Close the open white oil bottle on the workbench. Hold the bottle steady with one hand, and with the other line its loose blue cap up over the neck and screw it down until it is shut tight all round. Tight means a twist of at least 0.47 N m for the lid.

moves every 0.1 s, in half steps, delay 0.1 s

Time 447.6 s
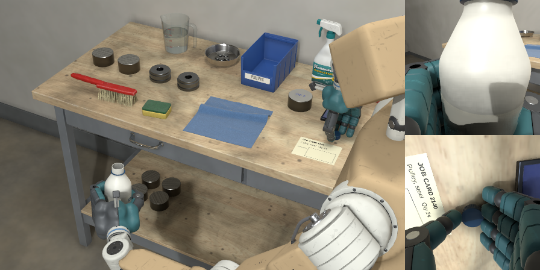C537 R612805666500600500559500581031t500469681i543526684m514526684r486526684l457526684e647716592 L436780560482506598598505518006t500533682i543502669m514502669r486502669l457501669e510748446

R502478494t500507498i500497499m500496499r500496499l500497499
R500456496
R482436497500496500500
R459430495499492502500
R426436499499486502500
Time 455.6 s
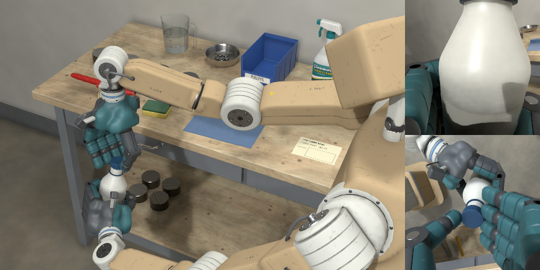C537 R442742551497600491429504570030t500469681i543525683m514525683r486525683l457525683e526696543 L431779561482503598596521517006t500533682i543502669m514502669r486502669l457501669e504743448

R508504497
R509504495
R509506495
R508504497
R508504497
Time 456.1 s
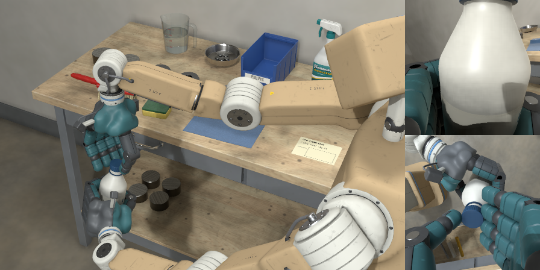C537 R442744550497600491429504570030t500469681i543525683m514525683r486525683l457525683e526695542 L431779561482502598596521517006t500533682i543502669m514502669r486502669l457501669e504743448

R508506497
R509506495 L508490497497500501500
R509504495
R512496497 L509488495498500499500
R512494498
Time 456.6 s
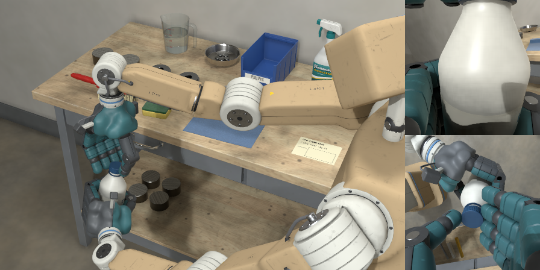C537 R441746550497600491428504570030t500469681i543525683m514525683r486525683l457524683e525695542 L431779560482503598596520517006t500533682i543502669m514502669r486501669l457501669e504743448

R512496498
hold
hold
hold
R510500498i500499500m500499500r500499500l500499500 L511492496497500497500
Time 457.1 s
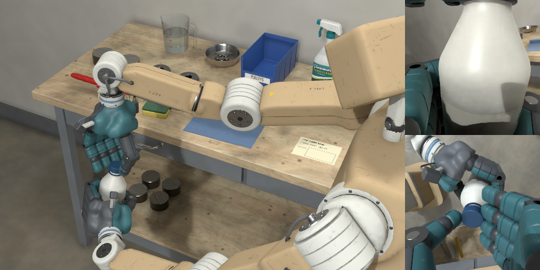C537 R441746550497600491428504570030t500469681i543525683m514525683r486525683l457525683e526696542 L431779560482503598597520517006t500533682i543502669m514502669r486501669l457501669e504744448

R511504496t500504499 L515494496496498494500t500495500i500506496m500506496r500506496l500506496
R512506497 L521496496497498488500
R512508497t500503499i500499500l500499500 L526496496496498483500
R512508497i500500499m500500499r500500499l500500499 L524494495496498483500
L519492495497498488500
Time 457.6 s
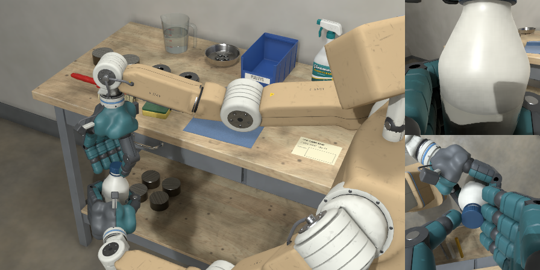C537 R441746550497600491428504570030t500469681i543525683m514525683r486525683l457525683e526696542 L434781560482506598598510517007t500533683i543501669m514501669r486501669l457501669e509748446

R510506498 L512490498497498492500
hold
Rt500502500i500500501m500500501r500500501l500500501 L505492498
hold
hold
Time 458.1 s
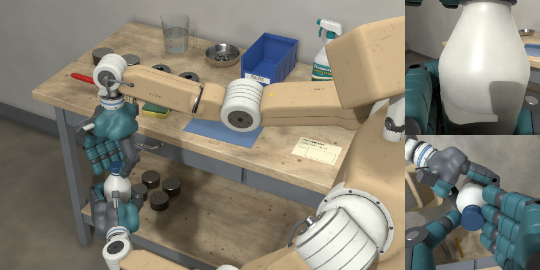C537 R441747550497600491428504570030t500469680i543525683m514525683r486525683l457525683e526696542 L436780560481508598598505518007t500533683i543501669m514501669r486501669l457501669e512750445

R512500497501522498500t500504499i500499500m500498500r500498500l500499500
R512500497500548496500t500510497i500496499m500496499r500496499l500496499
R510500498499576493500t500517495i500493498m500493498r500493498l500493498
R510500498497598492500t500520493i500492497m500491497r500491497l500492497
R510500498497610492500
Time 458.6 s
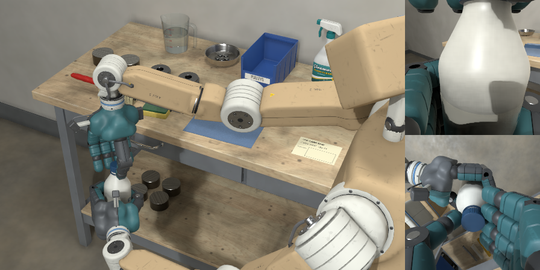C537 R442748550497600492463507593027t500471680i543524683m514524683r486524683l457524683e526696541 L436780560481508598598505518007t500533683i543501669m514501669r486501669l457501669e512750445

R510500498498610490500i500492497m500491497r500491497l500492497
R510498498496610489500
R512498498498608490500
R512498498498608490500
R510498498498610490500
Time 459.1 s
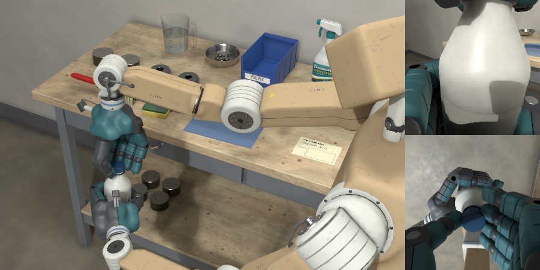C537 R442748550497600491561509579026t500472679i543524683m514524683r486524683l457524683e526697542 L436780560481508598598505518007t500533683i543501669m514501669r486501669l457501669e512750445

R510498498498610490500
R512498498498608488500
R512498498497608488500
R510496498498608490500
R511496496498610490500
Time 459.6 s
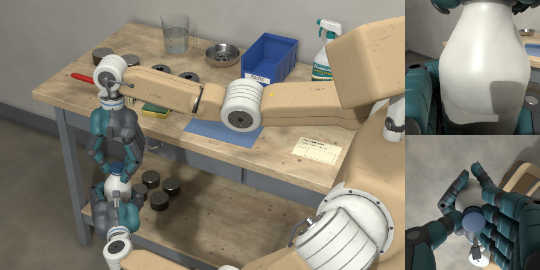C537 R441748550497600491599502489026t500472679i543524683m514524683r486524683l457524683e526696542 L436780560481508598598505519007t500533683i543501669m514501669r486501669l457501669e512750445

R512496497498610490500
R512498497498610488500
R511498496498608488500
R511496496498608490500
R510496498498606490500
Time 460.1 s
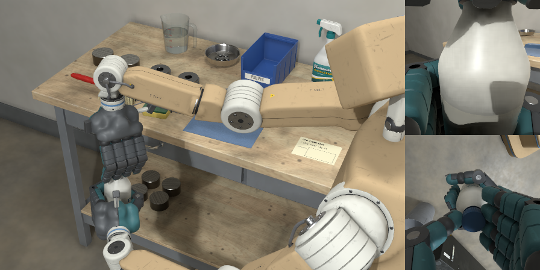C537 R442748550497600491542494410027t500472679i543524683m514524683r486524683l457524683e526697542 L436780559481507598598505519007t500533683i543501669m514501669r486501669l457501669e512750445

R510496498498596490500
R510496498497584492500
R512496498499570493500
R512496498501556494500
R511496496500546496500
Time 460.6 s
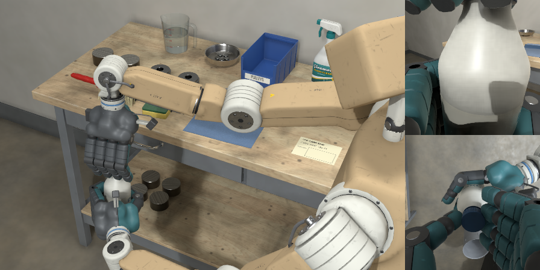C537 R442748550497600491464490407027t500472679i543524683m514524683r486524683l457524683e526697542 L436780560481508598598505518007t500533683i543501669m514501669r486501669l457501669e512750445

R511496496500542496500
R510496498500540496500 L503494497497500501500
R510496498502540496500
R512496498502542496500
R512496497501542494500
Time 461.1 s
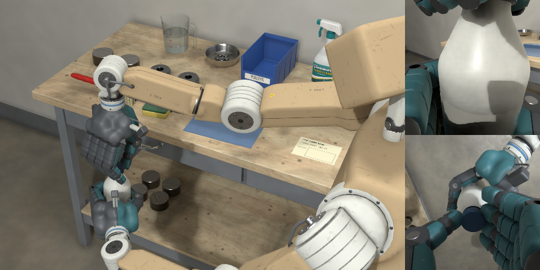C537 R441748550496600491432491427027t500472680i543524683m514524683r486524683l457524683e526697542 L436780560483508598598505517007t500533683i543501669m514501669r486501669l457501669e511750445

R510496498500500500500 L506492496497498501500
hold
R512496498502494501500
hold
L505492498
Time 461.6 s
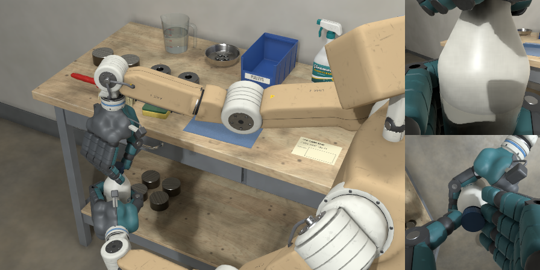C537 R441748550496600491430491429027t500472680i543524683m514524683r486524683l457524683e526698542 L436780559483508598599505517006t500533683i543501669m514501669r486501669l457501669e511750445

Lt500503500i500495504m500495504r500495504l500495504
Lt500518501i500489506m500489506r500489506l500489506
Lt500522502i500489506m500489506r500489506l500489506
Lt500522501i500488505m500488505r500488505l500488505
L505498498500502500500t500523500i500488505m500488505r500488505l500488505
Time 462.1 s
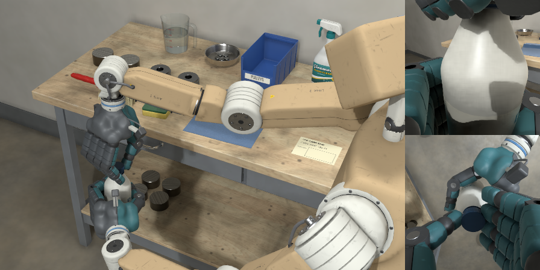C537 R442749550496600491429491430027t500472680i543524683m514524683r486524683l457524683e526698542 L436780559482508598598505517031t500547684i543490676m514490676r486490676l457490676e512750445

Lt500523498i500488504m500488504r500488504l500488504
Lt500523497i500488504m500488504r500488504l500488504
L506494496500500500500t500523496i500488503m500488503r500488503l500488503
Lt500522495i500487503m500487503r500487503l500487503
Li500487503m500487503r500487503l500487503
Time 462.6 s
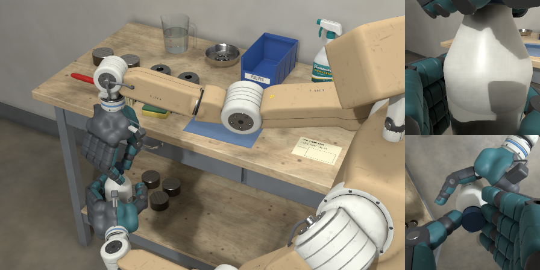C537 R442748550497600492429492430027t500472680i543524683m514524683r486524683l457524683e526698542 L436780559483508598598505517079t500577682i543472682m514472682r486472682l457472682e511750445

R510494498 L507494499t500506498i500487502m500487502r500487502l500487502
Lt500498501i500487502m500487502r500487502l500487502
Lt500495501i500487501m500487501r500487501l500487501
Lt500495501i500487501m500487501r500487501l500487501
Lt500496500i500487500m500487500r500487500l500487500
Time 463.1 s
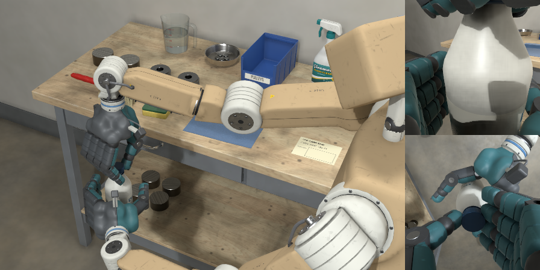C537 R442748550497600492429492430027t500472680i543524683m514524683r486524683l457524683e526698542 L436780560483508598598505517106t500584680i543452685m514452685r486452685l457452685e511750445

Li500487500m500487500r500487500l500487500
L509492500t500498500i500487499m500487499r500487499l500487499
L511492500i500487499m500487499r500487499l500487499
Li500487498m500487498r500487498l500487498
Li500490499m500490499r500490499l500490499
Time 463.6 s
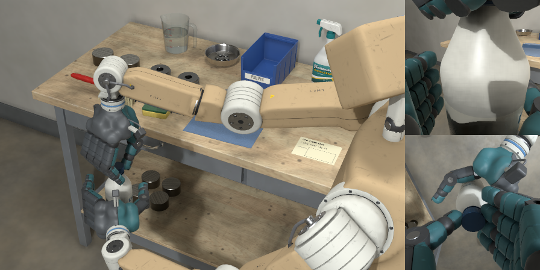C537 R442748550497600492429492430027t500472680i543524683m514524683r486524683l457524683e526698542 L436780560483508598598505517122t500581680i543433684m514433684r486433684l457433684e511750445

Li500493499m500493499r500493499l500493499
Li500496500m500496500r500496500l500496500
R512494503 L507492483
R516494513500502500500 L512490462
R523494532500506500500 L515490439
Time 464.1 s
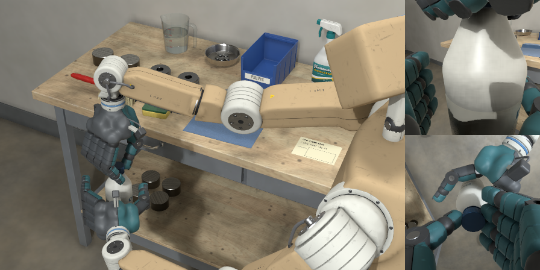C537 R442749551497600492429492430027t500472680i543524683m514524683r486524683l457524683e526698542 L437780558483508598598505517131t500580680i543424683m514424683r486424683l457424683e512751444

R531494548500510500500 L518488427
R538496569500514500500 L519488421
R542496588501516498500 L519490421
R551496605501518498500 L517490431
R557498614500520500500 L515490441
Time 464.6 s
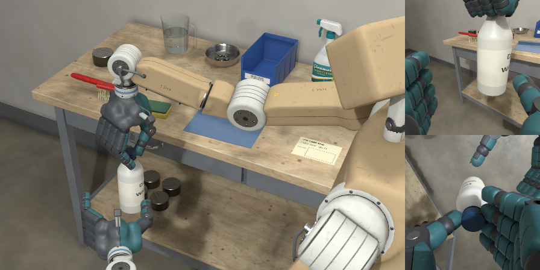C537 R449749569497600493421493439027t500472680i543524683m514524683r486524683l457524683e530702551 L440778538483509598598505517131t500580680i543423683m514423683r486423683l457423683e522760429

R562500614500520500500 L512492457
R565498611503522499500 L508494471
R569498606503522497500 L505494483
R575498604501522498500
R580498602501522498500 L503496497
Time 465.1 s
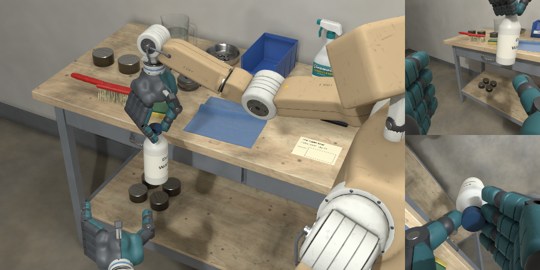C537 R466750600496600494411494455027t500472680i543524683m514524683r486524683l457524683e541706568 L442777529483508598598505517131t500580680i543423683m514423683r486423683l457423683e525763421

R584498597503522499500
R588500593503522499500
R591498587501522498500
R594498584502522496500
R598496581502522496500
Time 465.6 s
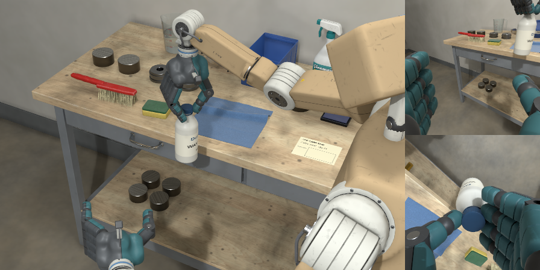C537 R488751626496600496403495475027t500472680i543524683m514524683r486524683l457524683e557709583 L442777530483508598599505516131t500580680i543423683m514423683r486423683l457423683e525763421

R600498576501522498500
R604498571503524499500
R608498567503524499500
R613496562502522496500
R614496558502522496500
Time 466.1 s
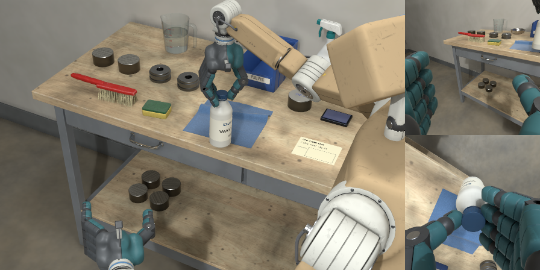C537 R516753647497600498400497496027t500472680i543524683m514524683r486524683l457524683e577711595 L442777530483508598599505516131t500580680i543423683m514423683r486423683l457423683e525763421

R617498553501524498500
R617498546501524498500
R621498542501522498500
R619498536501522498500t500518495i500492498m500490497r500490497l500492498
R611496531501520498500
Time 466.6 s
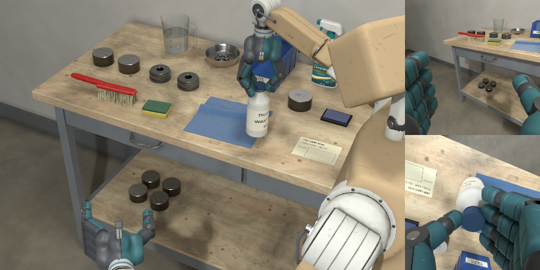C537 R547754661498600499401499517027t500472680i543524683m514524683r486524683l457524683e602709602 L442777529483508598599505516131t500580680i543423683m514423683r486423683l457423683e525763421

R588506523501516498500
R560522513501512498500
R533530505
R512526498
R502514494
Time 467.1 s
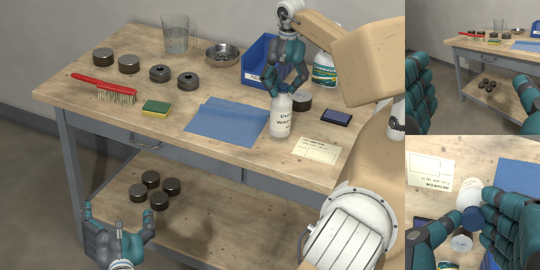C537 R564760667499600499404500527027t500471680i543524683m514524683r486524683l457524683e617707603 L442777529483508598599505516131t500580680i543423683m514423683r486423683l457423683e524763421

hold
hold
R504490495502502501500
L502496496
hold
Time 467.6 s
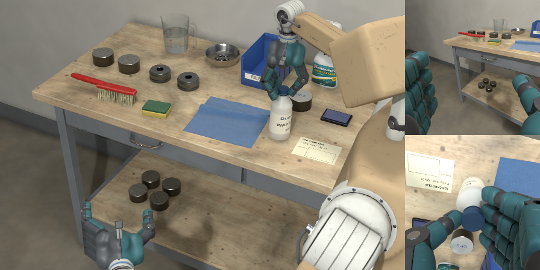C537 R564762667499600500404499528027t500471680i543524683m514524683r486524683l457524683e618708603 L442777529483508598599505516131t500580680i543423683m514423683r486423683l457423683e525763421

L498498495
L496498494
hold
hold
hold
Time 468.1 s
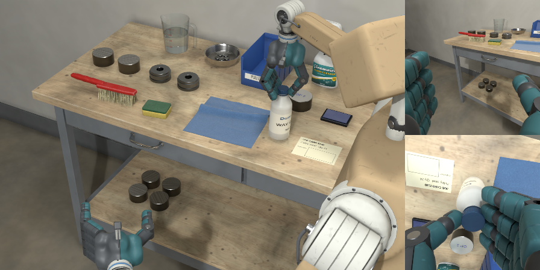C537 R564762667499600500404500528027t500471680i543524683m514524683r486524683l457524683e618708603 L442777529483508598599505516131t500580680i543423683m514423683r486423683l457423683e524763421

hold
R502498496
R502502496
R502504494
R502504494
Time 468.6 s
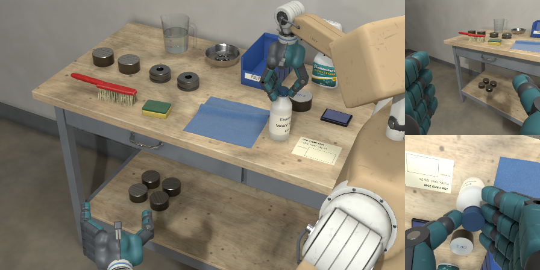C537 R564763667499600500404500528027t500471680i543524683m514524683r486524683l457524683e618709602 L442777529483508598599505516131t500580680i543423683m514423683r486423683l457423683e524763421

R502504494
R502492494
hold
hold
hold
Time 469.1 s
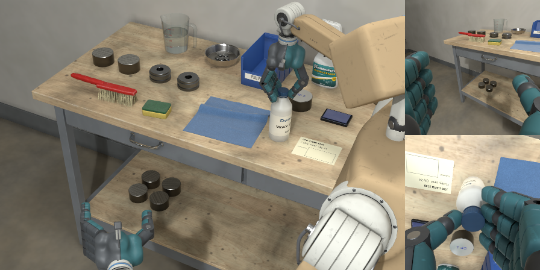C537 R564764667499600500404500528027t500471680i543524683m514524683r486524683l457524683e618709602 L442777529483508598599505516131t500580680i543423683m514423683r486423683l457423683e524763421

hold
hold
R503494497t500514496i500494499m500493498r500493498l500494499
Rt500505498i500498499m500498499r500498499l500498499
R502492496t500499500i500501500m500501500r500501500l500501500
